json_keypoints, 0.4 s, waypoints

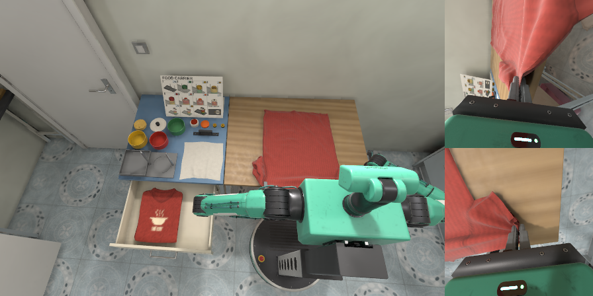R 380 -327 215, -1 1 -100, 0 -100 -1, 4. L 309 234 203, 90 0 -43, -43 0 -90, 3. Base. Camera -167 405 1625, 45 7 -89, 6 -100 -5
{"right": {"points": [380.7, -327.6, 334.5, 380.0, -314.6, 214.6, 379.9, -338.9, 214.4]}, "left": {"points": [201.0, 233.5, 255.1, 304.5, 234.0, 193.2, 314.2, 234.0, 213.6]}, "base": [0.0, 0.0, 0.000]}

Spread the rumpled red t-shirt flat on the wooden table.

{"right": {"points": [354.0, -330.6, 327.0, 353.4, -319.8, 207.1, 353.4, -339.8, 207.0]}, "left": {"points": [194.7, 231.0, 254.1, 298.4, 231.3, 193.0, 307.1, 231.3, 211.0]}, "base": [0.3, -0.2, 0.000]}
